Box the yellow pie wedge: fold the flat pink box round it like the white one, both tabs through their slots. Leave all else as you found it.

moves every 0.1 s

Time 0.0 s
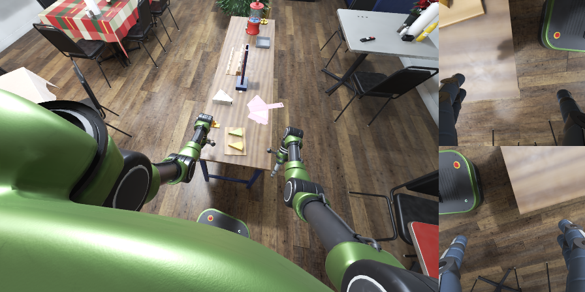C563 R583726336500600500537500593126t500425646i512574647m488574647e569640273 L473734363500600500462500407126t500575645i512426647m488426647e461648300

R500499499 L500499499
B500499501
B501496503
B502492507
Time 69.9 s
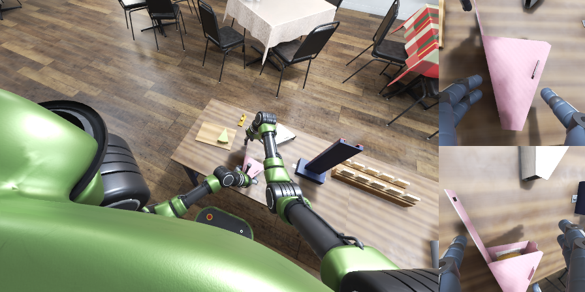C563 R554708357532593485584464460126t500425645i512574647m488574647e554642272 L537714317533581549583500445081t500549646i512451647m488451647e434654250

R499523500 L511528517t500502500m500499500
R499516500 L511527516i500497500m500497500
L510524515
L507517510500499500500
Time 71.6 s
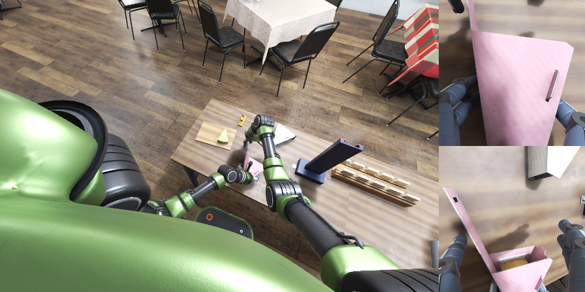C563 R554713357532593485584464460126t500425645i512574647m488574647e553641273 L541724324532581550584500445078t500549646i512450647m488458647e442656255

Lt500494500i500504500m500503500
Lt500493499
Li500504500m500504499
Lt500494499i500504500m500506499
Li500505500m500507499
Lm500507500
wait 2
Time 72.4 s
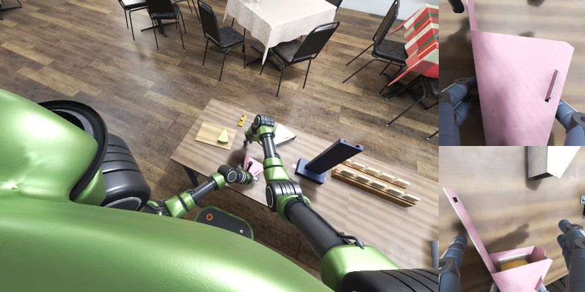C563 R554713357532593485584464460126t500425645i512574647m488574647e553641273 L541724323532581550584500445074t500546645i512452647m488458647e442656255

R513504494500503500500
R527507487500506500500
R540508475500511500500
R544505464500516500500
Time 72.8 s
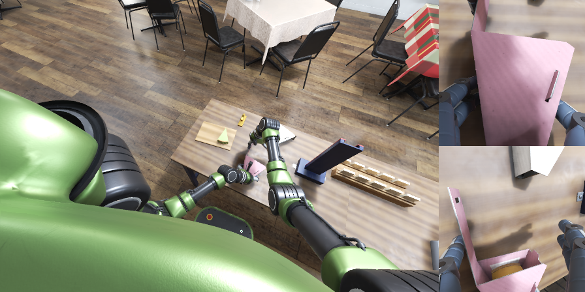C563 R560714354531593483582464455126t500425645i512574647m488574647e556643270 L541724323532581549584500445074t500546645i512452647m488459647e442656255

R536502455500524500500
R525501450500532499500
R512501446499537499500
R504501444499538499500
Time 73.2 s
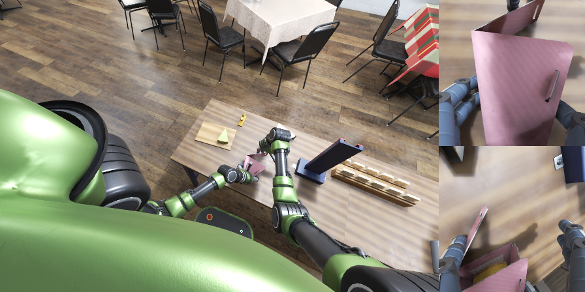C563 R569715340525593474565465433126t500425645i512574647m488574647e558650256 L541724324532581549584500445073t500546645i512452647m488459647e442656255

R499500446500535500500
R495500453500529500500
R495499468500520500500
R497499482
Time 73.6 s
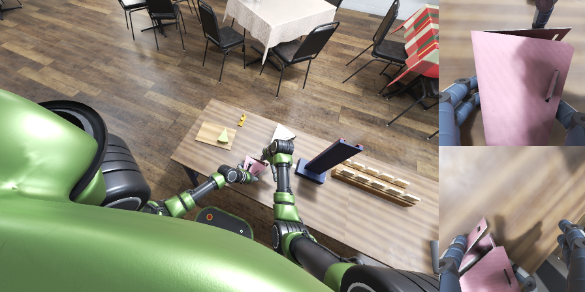C563 R568715325514594468539465415126t500425645i512574647m488574647e557654242 L541724324532581549584500445073t500546645i512452647m488459647e442656256

hold
hold
R499500499
hold
R499500498
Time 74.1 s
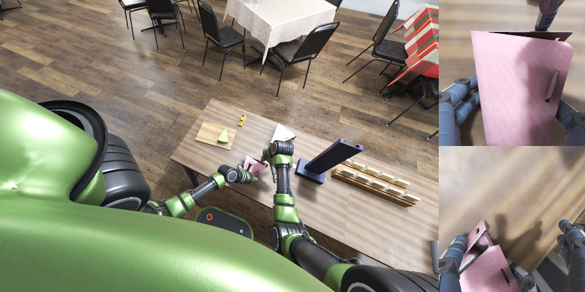C563 R568715323513593467536464414126t500425645i512574647m488574647e557655240 L541724324532581549584500445073t500546645i512452647m488459647e442656255

R499500496
R499500492
R499500489500501500500
R498500488
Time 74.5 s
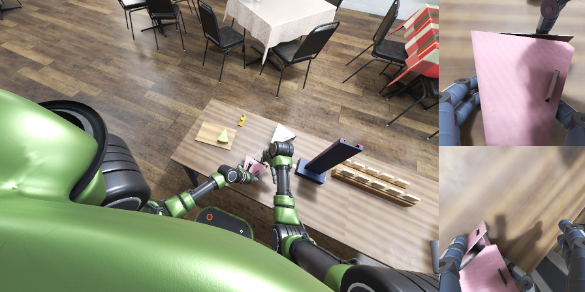C563 R568716321513593467536464414126t500425645i512574647m488574647e557655239 L541724324532581550584500445073t500546645i512452647m488459647e442656255

R498499490
R497499491
R497498492
R496498493
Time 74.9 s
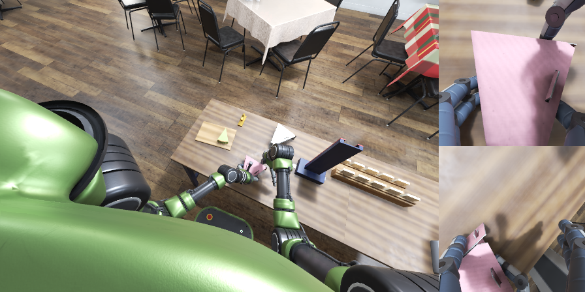C563 R567716319513593467535464413126t500425645i512574647m488574647e557655236 L541724324532581549584500445073t500546645i512452647m488459647e442656255

R497498494
R497498496
hold
Rt500502501
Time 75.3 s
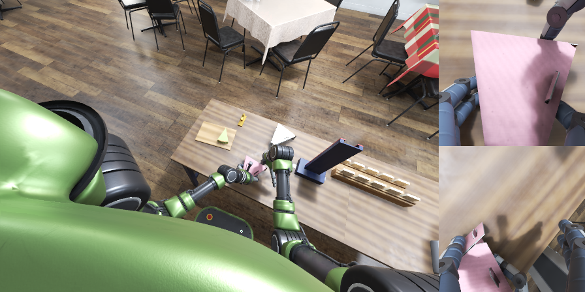C563 R567715318513593467534464413126t500423645i512574647m488574647e556656235 L541724323533581549584500445073t500546645i512452647m488459647e442656255

R498499498
Rt500503502
R500499501500499500500
R502499504t500504502
R504499508 L501500501
R505499509t500504501
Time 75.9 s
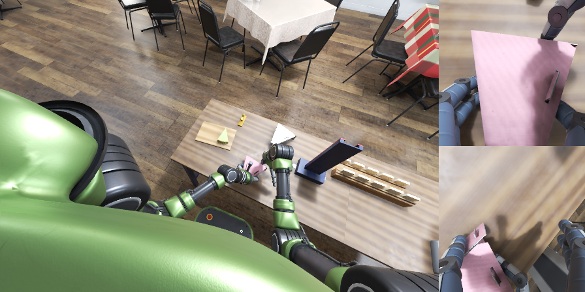C563 R567715319513593467534464413126t500425646i512574647m488574647e557655236 L541724324533581549584500445073t500546645i512452647m488459647e442656256

R504499508
Rt500499499
hold
Rt500497499
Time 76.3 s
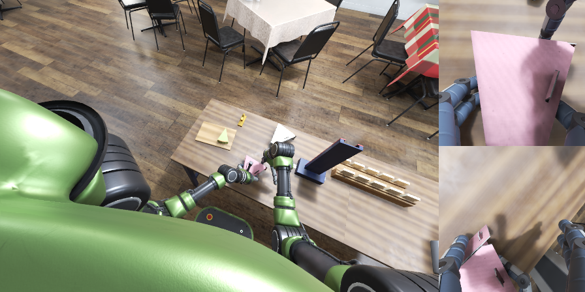C563 R568715321513593467535464413126t500426646i512574647m488574647e557655238 L541724324532581550584500445073t500546645i512452647m488459647e442656256

hold
Rt500499500
R501498500 Lt500495501i500503500m500504500
R506489506 Lt500498500i500501500m500502500
R513478511 Lt500501500i500499500m500499500
R519461508 Lt500502500i500498500m500498500
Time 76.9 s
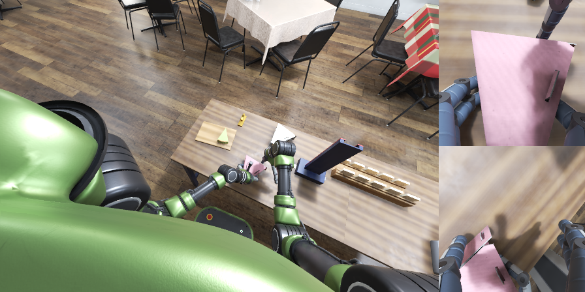C563 R569713322513593467535464413126t500425646i512574647m488574647e557655240 L541724324532581550584500445074t500547645i512452647m488458647e442656256

R524448498 Lt500503500i500496500m500496500
R530443486 Lt500504500i500495500m500495500
R534444477 Lt500512500i500488500m500485500
R532455475 Lt500510500i500492500
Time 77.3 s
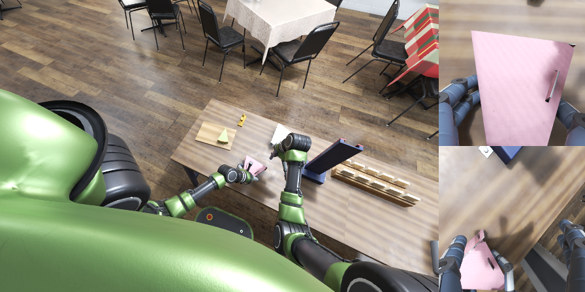C563 R577698321513594467535465413126t500425646i512574647m488574647e559655240 L541724324532581549584500445082t500550645i512448647m488454647e442656255

R527466478 L499498498i500496500
R517480486 L496490493500501500500
L493479487500502500500
L488469481
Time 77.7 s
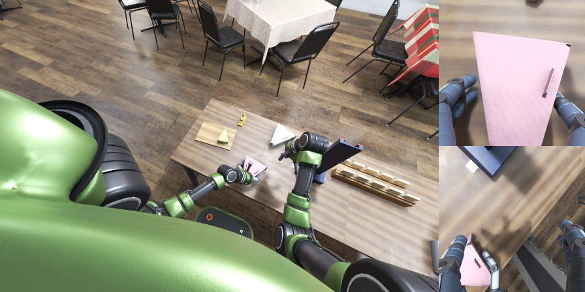C563 R585688315513594467535465413126t500425646i512574647m488574647e560655239 L540722322533581549583500445100t500559645i512441647m488442647e440655254

R500498498 L485462477500502500500
L480458475
L475455476
L466454482500499500500
